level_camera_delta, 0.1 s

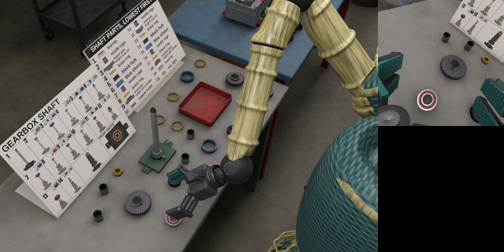R -49 1085 627, -77 64 -1, -2 0 100, 112. Base. Camera 1223, 0 77 64, 100 0 0

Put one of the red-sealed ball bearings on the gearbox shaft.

R500505499500500500501
